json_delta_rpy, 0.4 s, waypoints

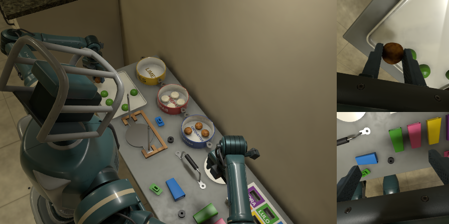R 401 -239 247, 1 0 -100, -3 -100 0, 110. L 297 518 65, 1 0 -100, 55 -84 0, 32. Base. Camera -15 -524 1214, 34 50 -80, 85 -52 4

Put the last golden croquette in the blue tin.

{"right": {"position": {"x": 0.1, "y": -0.1, "z": -0.1}}, "left": {"position": {"x": 59.2, "y": -127.3, "z": 16.6}, "rotation": {"roll": -0.3, "pitch": 0.2, "yaw": 2.2}, "grip": 0.27}}
